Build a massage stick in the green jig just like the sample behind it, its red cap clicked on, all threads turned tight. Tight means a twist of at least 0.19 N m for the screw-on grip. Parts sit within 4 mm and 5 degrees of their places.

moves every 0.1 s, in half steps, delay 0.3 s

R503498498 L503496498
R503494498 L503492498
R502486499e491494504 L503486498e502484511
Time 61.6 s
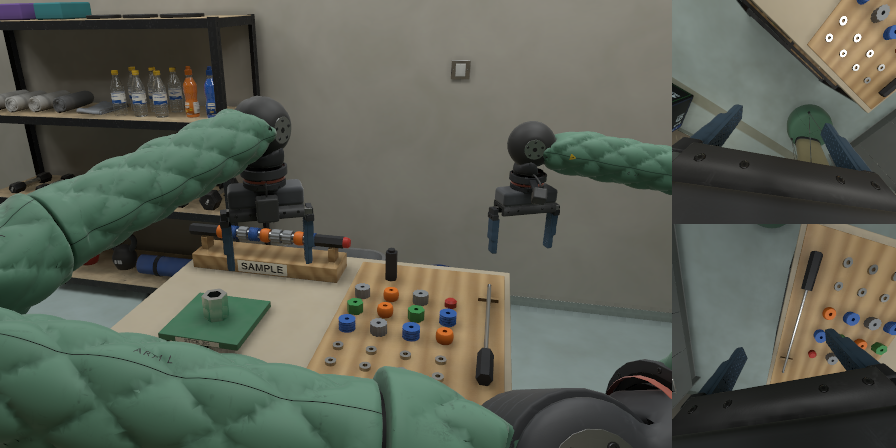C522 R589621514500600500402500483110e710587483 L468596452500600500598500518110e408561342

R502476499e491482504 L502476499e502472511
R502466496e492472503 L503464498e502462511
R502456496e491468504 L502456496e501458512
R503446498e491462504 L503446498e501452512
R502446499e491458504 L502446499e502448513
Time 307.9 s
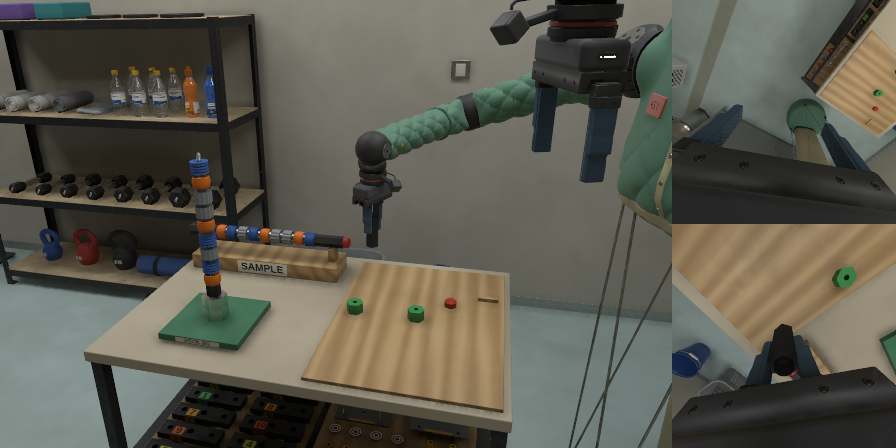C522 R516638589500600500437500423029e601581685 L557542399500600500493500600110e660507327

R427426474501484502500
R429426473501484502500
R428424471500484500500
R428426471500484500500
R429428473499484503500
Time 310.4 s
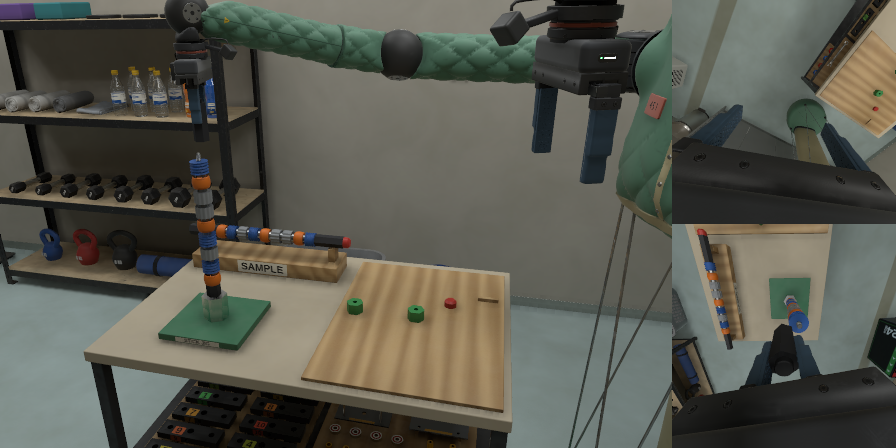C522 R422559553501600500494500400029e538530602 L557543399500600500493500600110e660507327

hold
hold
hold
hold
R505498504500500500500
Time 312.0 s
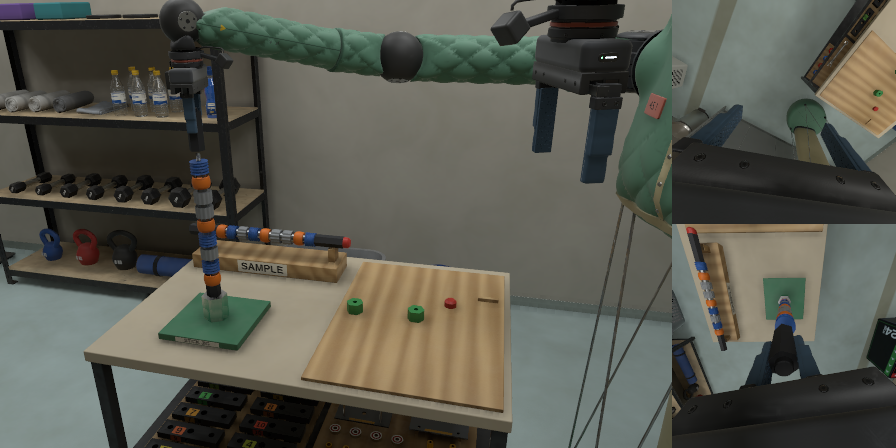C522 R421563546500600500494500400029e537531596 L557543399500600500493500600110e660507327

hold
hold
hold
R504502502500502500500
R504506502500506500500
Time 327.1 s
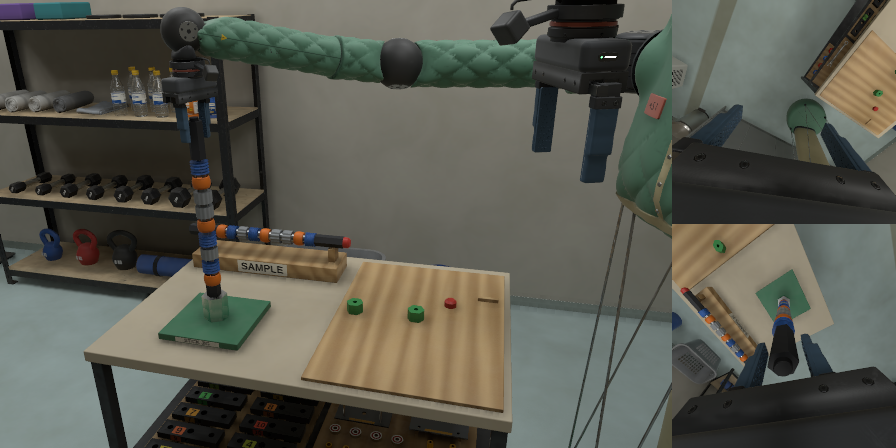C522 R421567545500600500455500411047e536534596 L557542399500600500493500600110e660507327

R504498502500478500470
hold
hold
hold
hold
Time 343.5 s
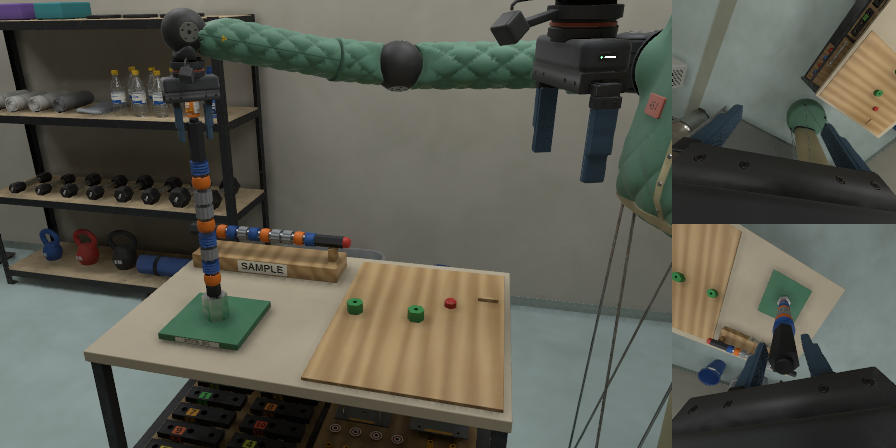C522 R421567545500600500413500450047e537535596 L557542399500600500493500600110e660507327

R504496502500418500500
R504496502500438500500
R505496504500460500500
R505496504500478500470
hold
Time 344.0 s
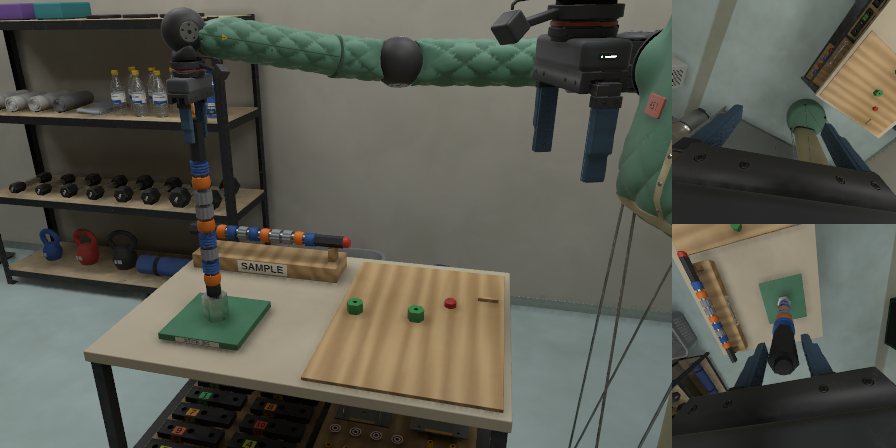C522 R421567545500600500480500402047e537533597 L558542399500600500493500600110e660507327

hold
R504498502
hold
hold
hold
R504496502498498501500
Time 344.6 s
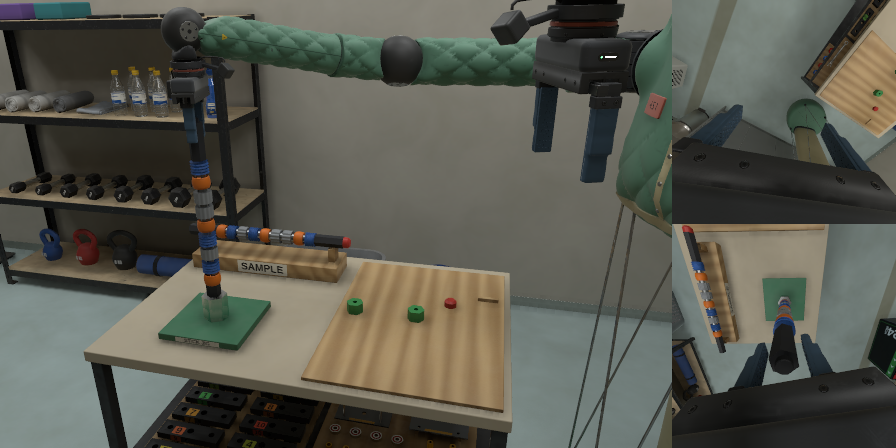C522 R421567545500600501494501400047e537533597 L557542399500600500493500600110e660507327

R504496502498504501500
R504496502500512500500
R504496502500526500500
R504498502498544501500
R505498504498566501500
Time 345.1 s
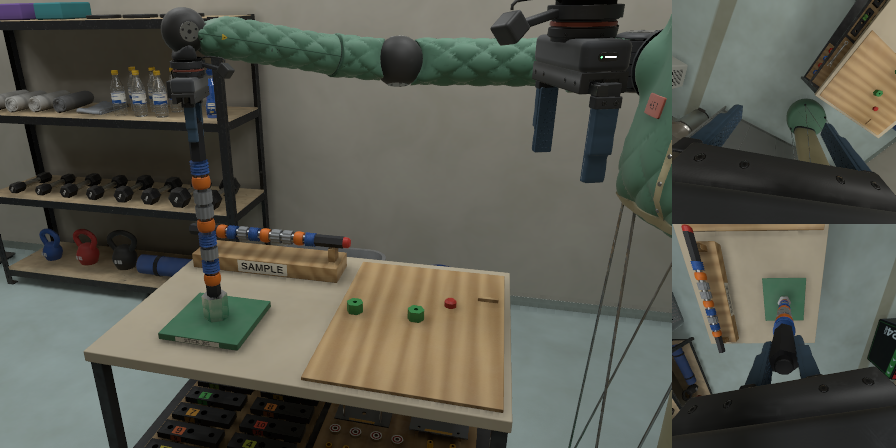C522 R421567545500600500493500400029e537533597 L557542399500600500493500600110e660507327

R505498504498584501500
R504498502498596501500e496508455 Le486490504
R504498502500604500500
R506498501498604501500
R504498502498608501500
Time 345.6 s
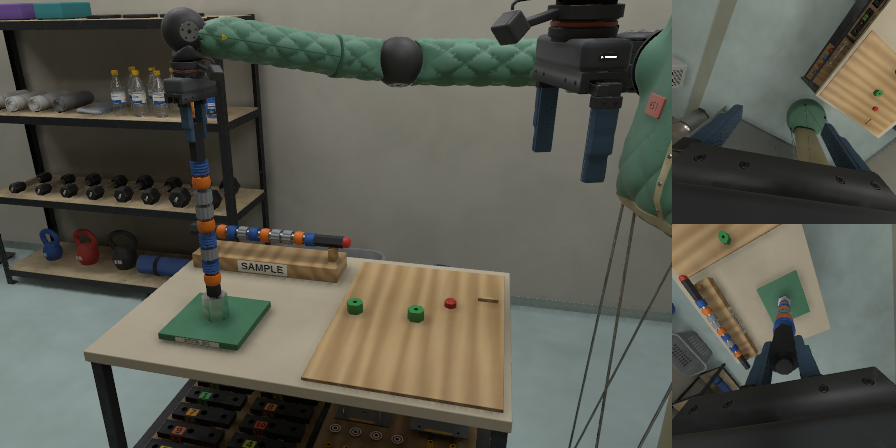C522 R421567545500600500449500414029e537533597 L558542399500600500493500600110e660507327

R504498502498610501500
R504498502500608500500
R504498502498608501500
R504498502501608502500
R505498504501610502500e497506459 Le486490504
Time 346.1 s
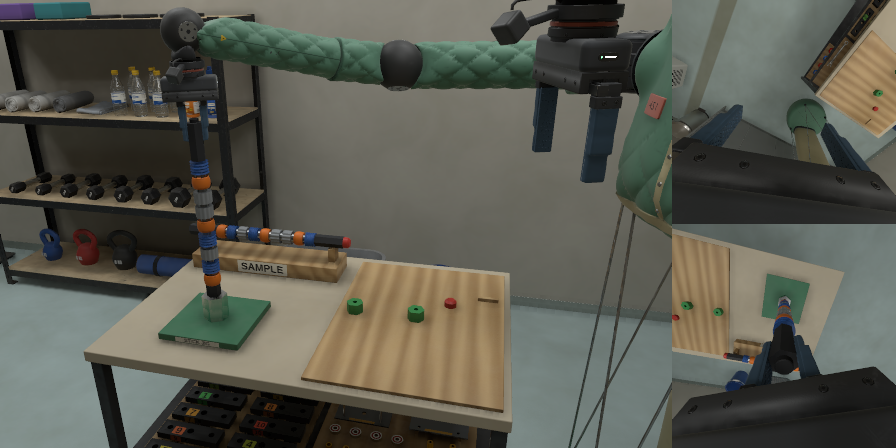C522 R421567545501600500400501494029e536535596 L558542399500600500493500600110e660507327

R504498502501606502500
R504498502501606502500
R504498502501606502500
R505498504501608502500
R505498504501608502500
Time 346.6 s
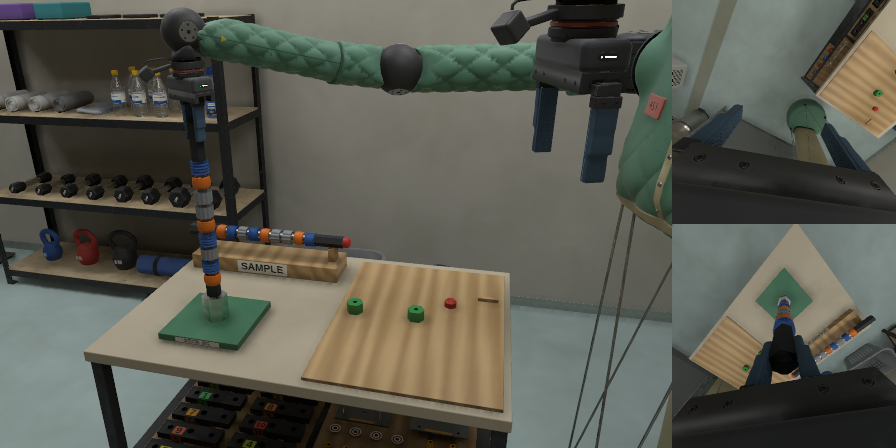C522 R421567545501600500440500580029e536537595 L557542399500600500493500600110e661507327

R505498504500604500500
R504498502500598500500
R506498501501586502500e493504454
R506498501500568500500
R504498502500554500500
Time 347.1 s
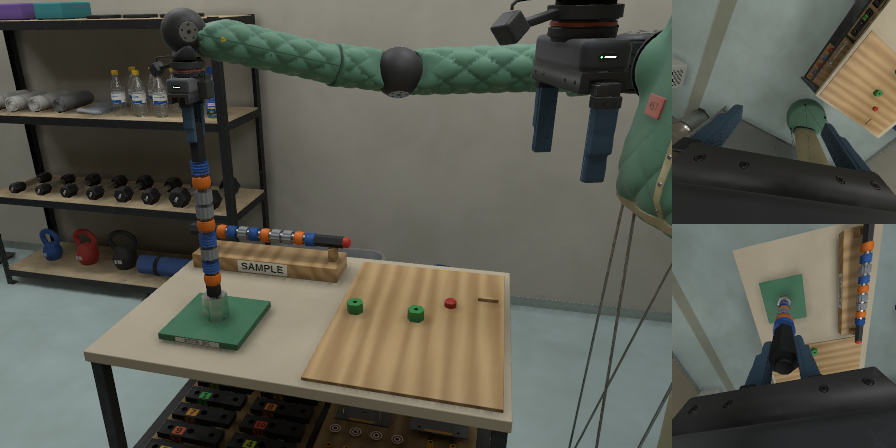C522 R421567545500600500532500595029e536539594 L557542399500600500493500600110e660507327

R505498504500546500500
R505498504500542500500
R505498504500542500500
R504498502500540500500
R504498502500532500500
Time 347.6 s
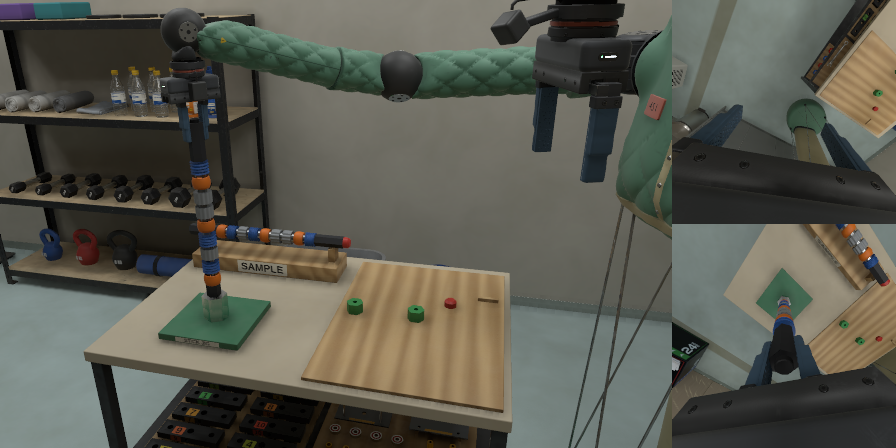C522 R421567545500600500580500560029e536541593 L557542399500600500493500600110e660507327

R506498501500520500500
R506498501500510500500
R504498502500508500500
hold
hold
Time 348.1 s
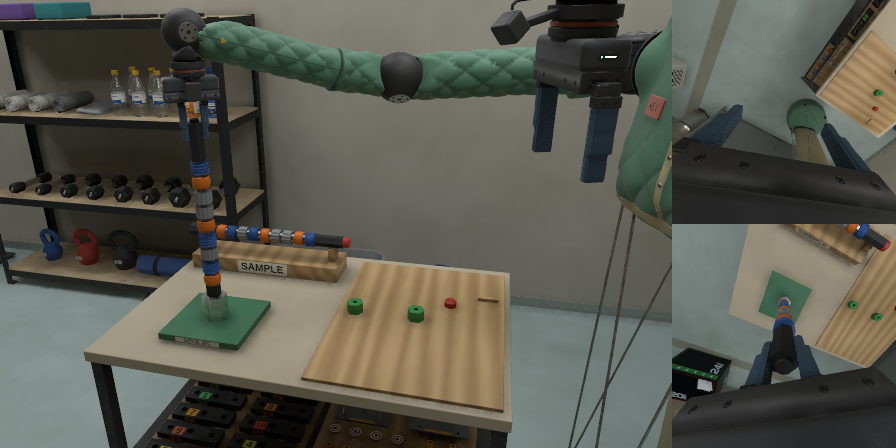C522 R421567545500600500593500536029e536541593 L557542399500600500493500600110e660507327

R504498502500502500500
R504498502500496500500
R504498502500494500500
R504498502500492500523
hold
hold
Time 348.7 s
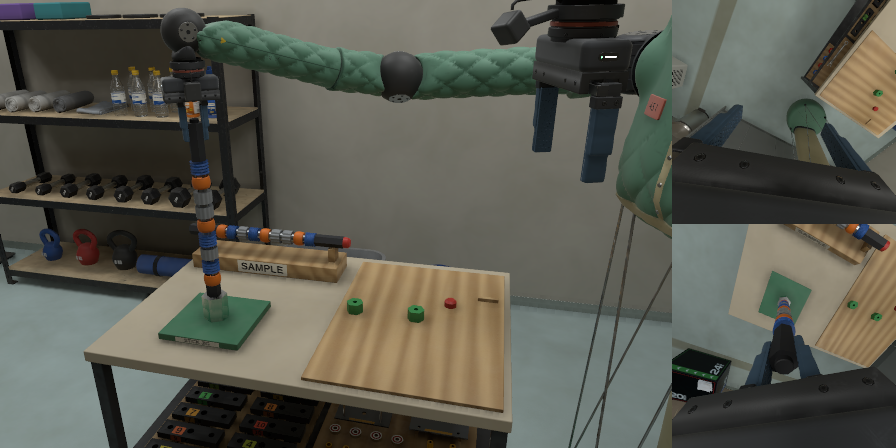C522 R421567545500600500593500536029e536541593 L558542399500600500493500600110e660507327

R507498503
R507494503
R505484504
R504468502
R506444501
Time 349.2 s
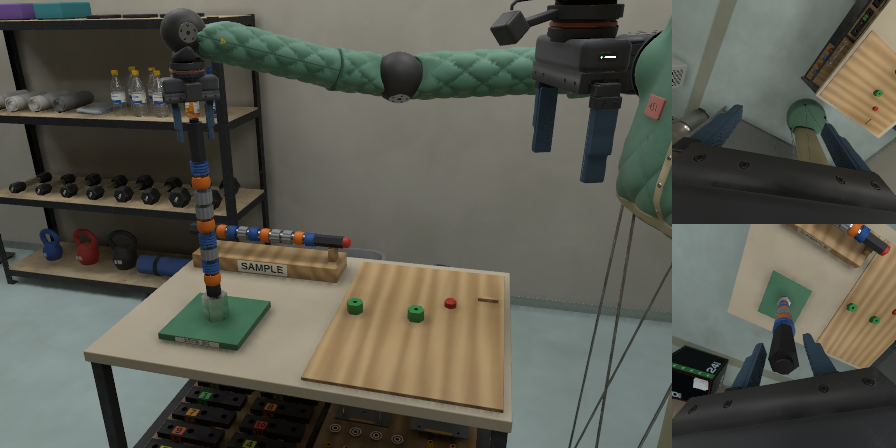C522 R421568545500600500592500539052e536541593 L557542399500600500493500600110e660507327

R506428501
R508428502
R516442502500496500500
R528472505500492500500
R542498508498486501500
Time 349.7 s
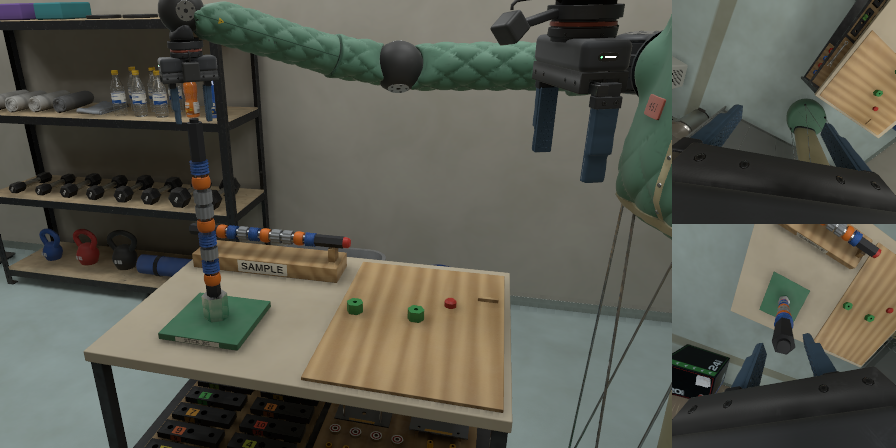C522 R421556545500600500592500539052e536535591 L557542399500600500493500600110e661507327

R563524511498478501500e508542562
R583542512500472500500e514532589
R594550511499470498500e522512601
R600552510499468498500e527502598
R600554510499466498500e529492589
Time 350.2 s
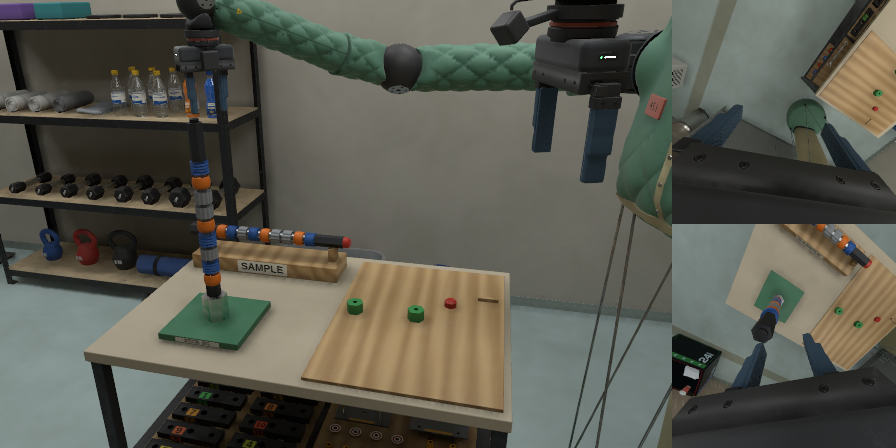C522 R432554546499600501586500551052e538538602 L557542399500600500493500600110e660507327

R601556507499466498500e531508578
R600560510498468497500e527530566 Le483496504
R599558511498466497500
R599558511499466498500
R599554511499468498500
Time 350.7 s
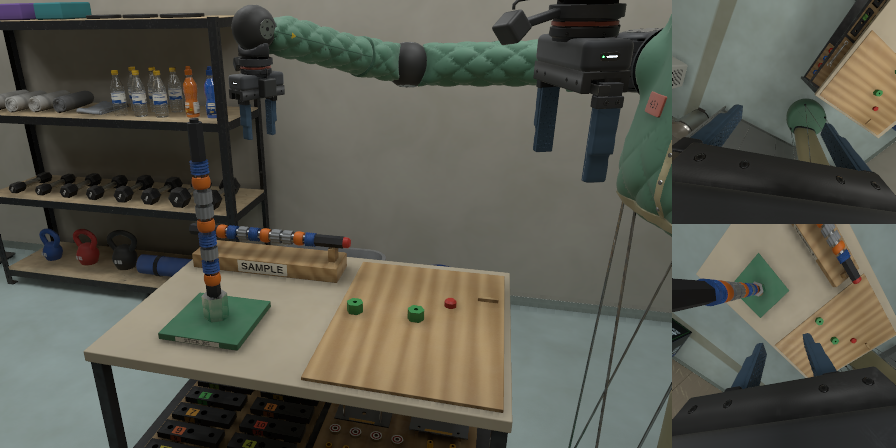C522 R457568548499600501568500573052e546539632 L558542399500600500493500600110e661507327

R599556511499468498500
R602558511499466498500
R600554510499466498500
R600556510501466497500
R596556510501468497500
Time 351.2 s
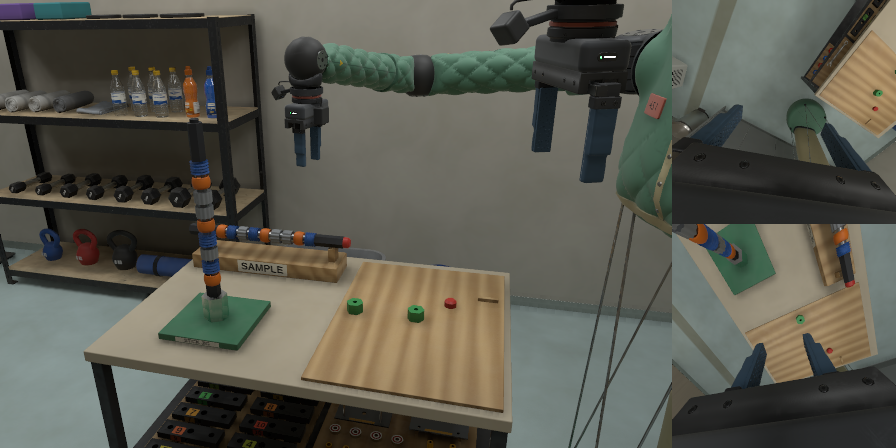C522 R482584550499600500543500590052e556548650 L557542399500600500493500600110e660507327

R596560510499468498500
R593564510500470500500
R590568509500472500500
R589572510499474498500e530528526
R583572509499476498500
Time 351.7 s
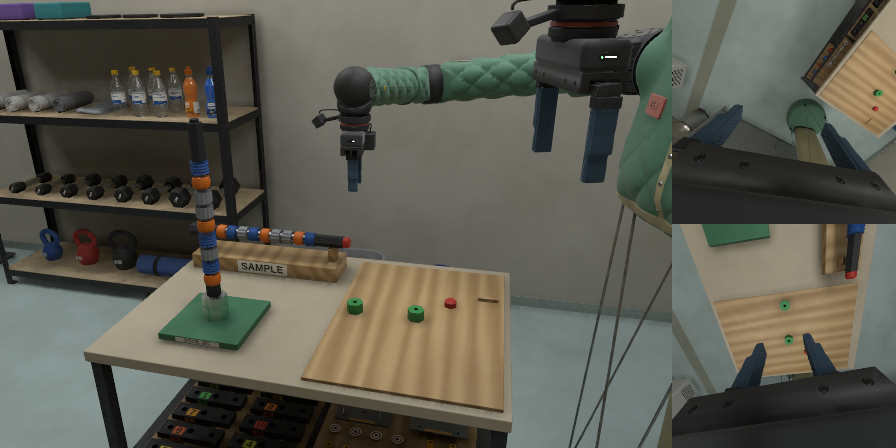C522 R508599552500600500514500599052e566556663 L557542399500600500493500600110e660507327

R579576507500480500500
R578582508500482500500
R573586509499482498500
R569584509499484498500
R569586509500486500500
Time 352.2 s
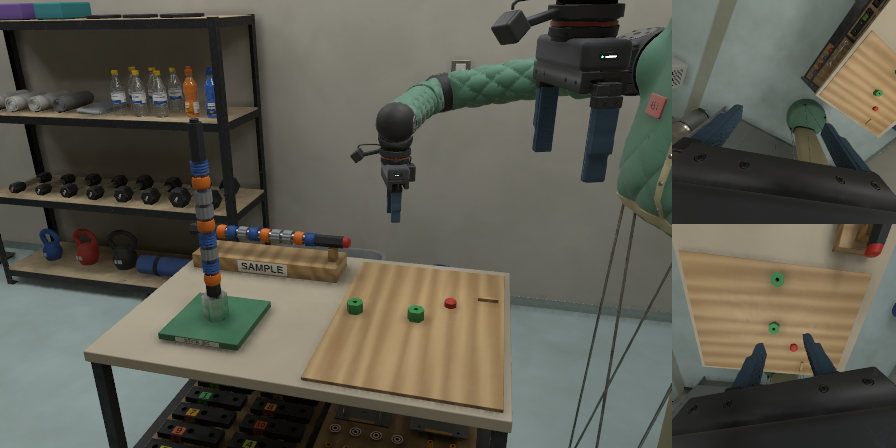C522 R530619554499600500493500600052e575564671 L558542399500600500493500600110e660507327

R568588507500486500500e522534507
R565586507500486500500e521532505
R565586507500486500500e522536504
R563582508500488500500e521536503
R558576507500490500500e521538503
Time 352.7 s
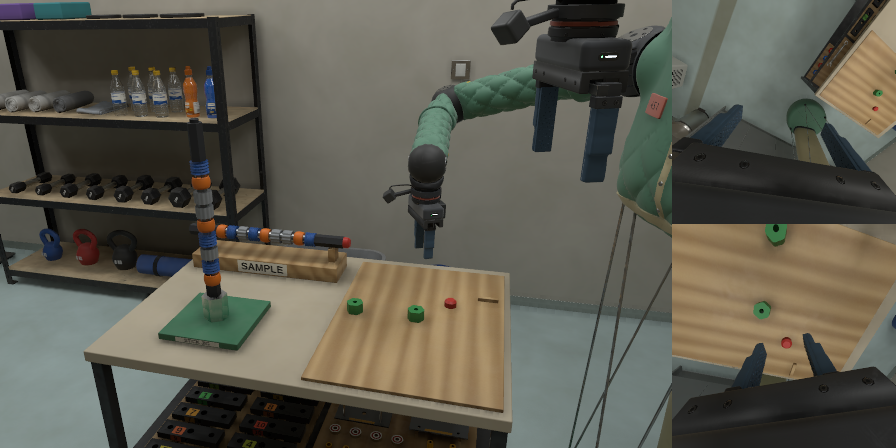C522 R547643556500600500478500598052e583574675 L558542399500600500493500600110e660507327

R548562506498490501500e524542500
R539550505500492500500e521536503
R527530504500494500500
R516518502
R508508502
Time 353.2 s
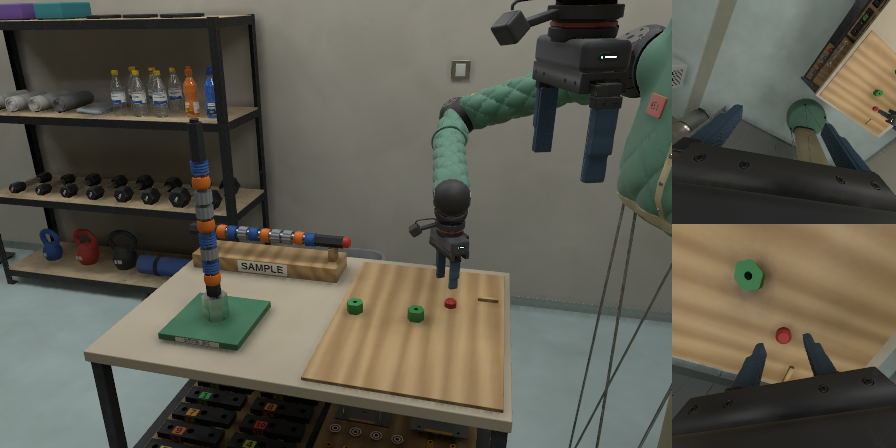C522 R562663557500600500468500595052e590583677 L558542399500600500493500600110e660507327

hold
hold
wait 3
R500498500
hold
hold
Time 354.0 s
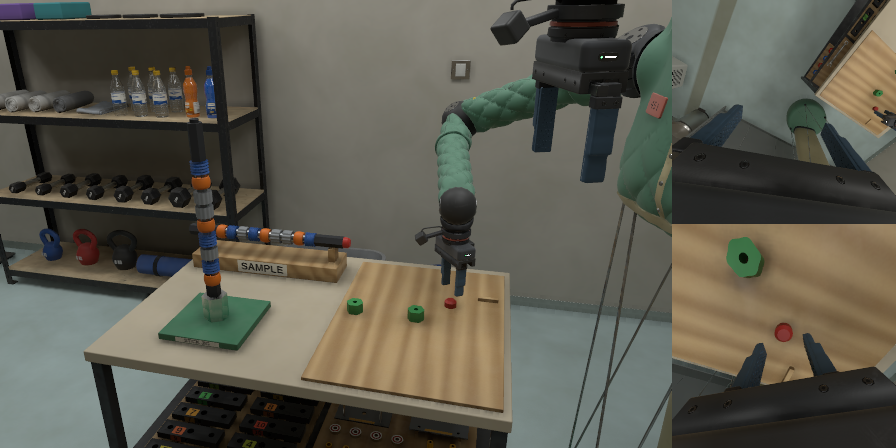C522 R565667557500600500467500594052e592586677 L558542399500600500493500600110e660507327

hold
R502510503
R502526503
R501540502
R501544502
R501536502
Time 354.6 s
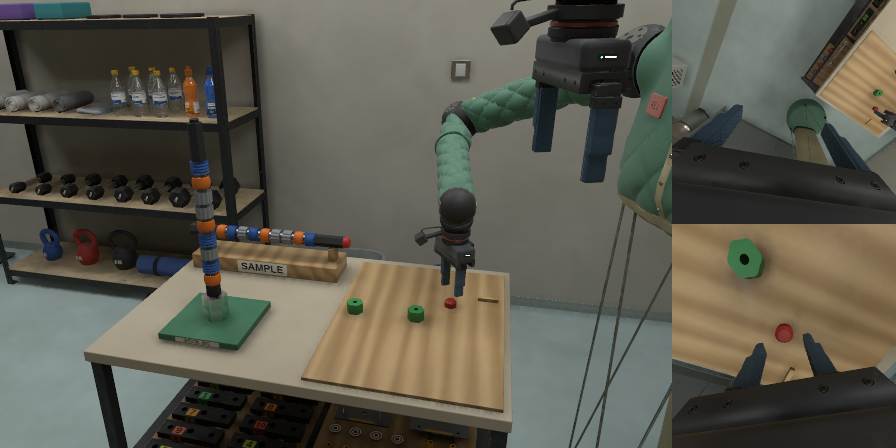C522 R565668557500600500467500594052e592586677 L557542399500600500493500600110e660507327

R501524502
R501510502
hold
hold
R500498500498500501464
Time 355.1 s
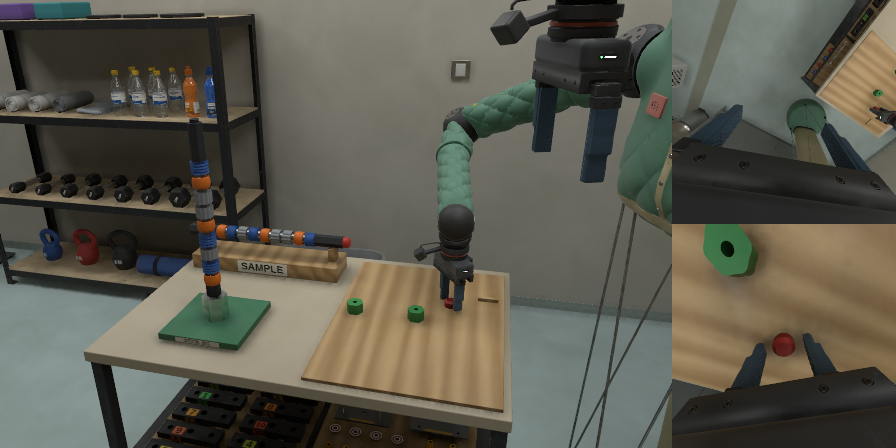C522 R564678557500600500467500594052e593591675 L557542399500600500493500600110e660507327

hold
R501498502
hold
R501494502
R501484502
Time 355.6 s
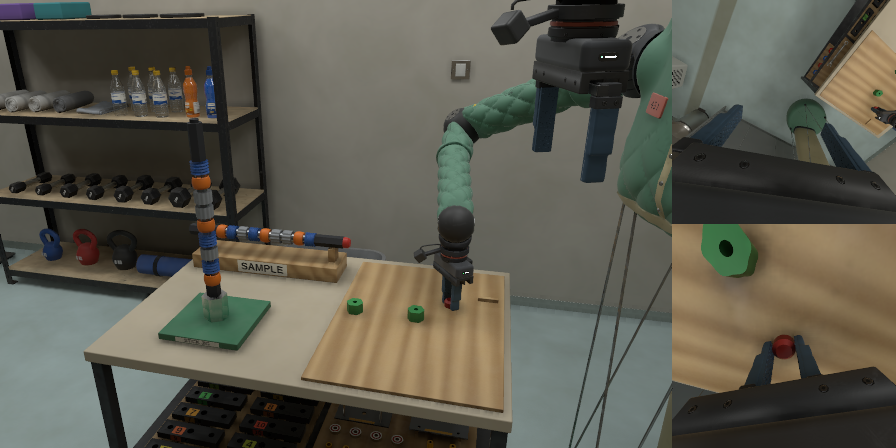C522 R564678557500600500467500594029e594591675 L558542399500600500493500600110e660507327

R501470502
R497444502e485474503
R489422502
R468408500
R450412497
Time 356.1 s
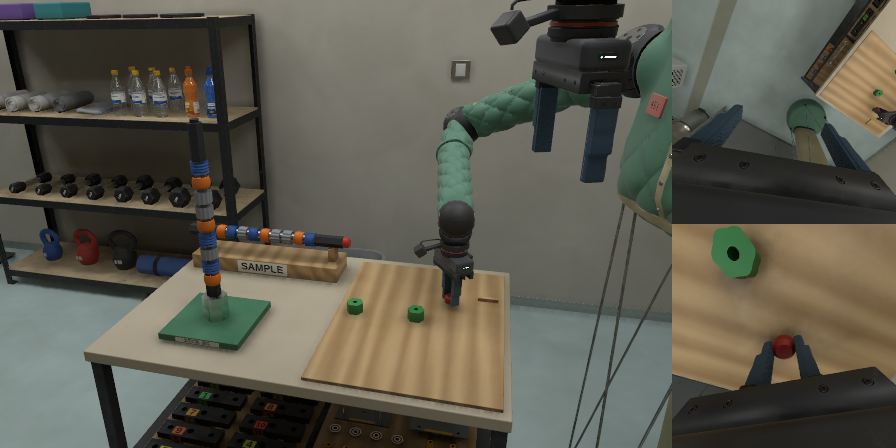C522 R564674557499600500467500594029e594590676 L557542399500600500493500600110e660507327

R433416497
R423420496
R418424497e459464479
R418424497e458462477
R420426496
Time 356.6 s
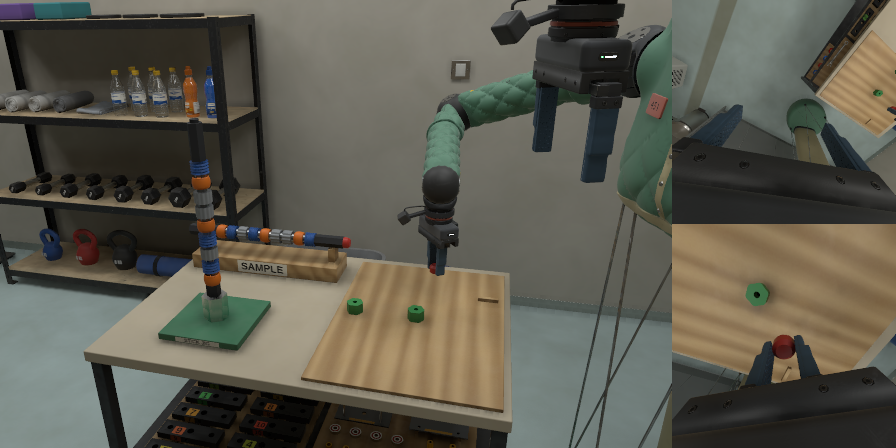C522 R552652556500600500466500594029e588580676 L557542399500600500493500600110e660507327

R420424496
R420422496
R421424498
R420424496
R421426498
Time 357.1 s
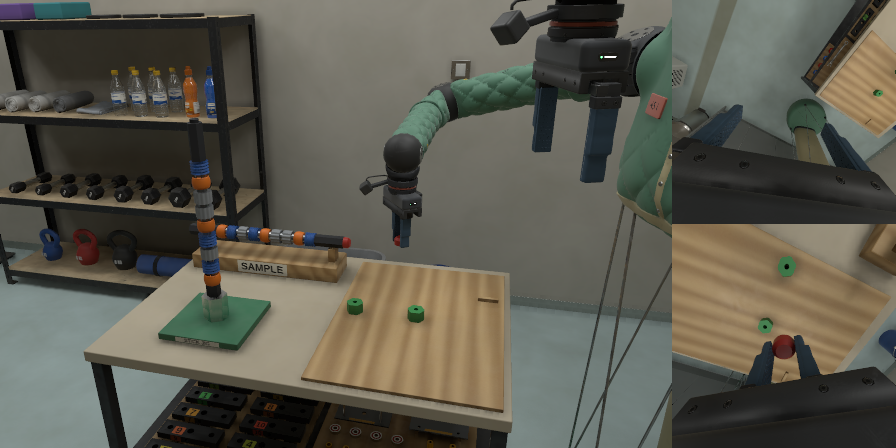C522 R530632555500600500467500594029e579571672 L557542399500600500493500600110e660507327

R420424496
R423426496e459466460
R421424498
R420422496
R423426496
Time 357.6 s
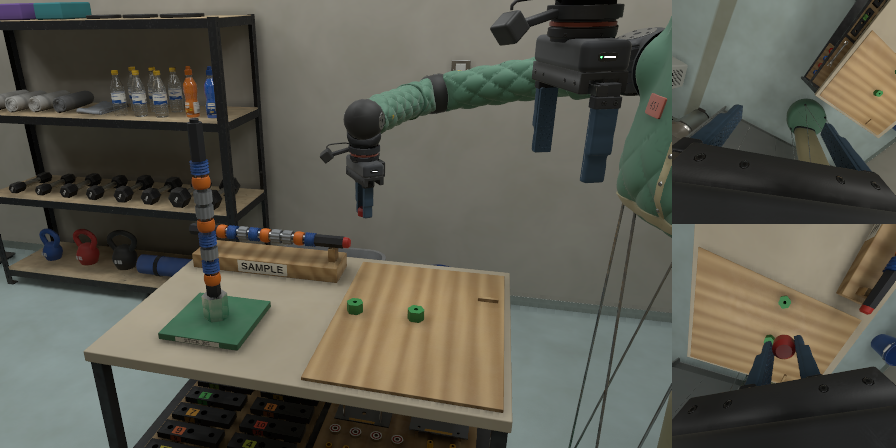C522 R508613553500600500467500594029e570563665 L557542399500600500493500600110e660507327

R420424496
R420424499
R423426496
R420422496
R423424496
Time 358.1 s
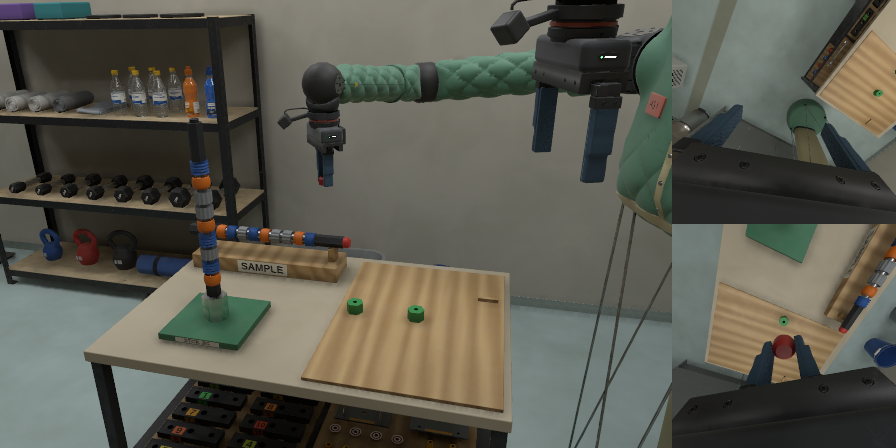C522 R487593552500600499466501594029e561554656 L557542399500600500493500600110e660507327

R421422498501500502500
R421422498
R421424498
R421424498
R418426497
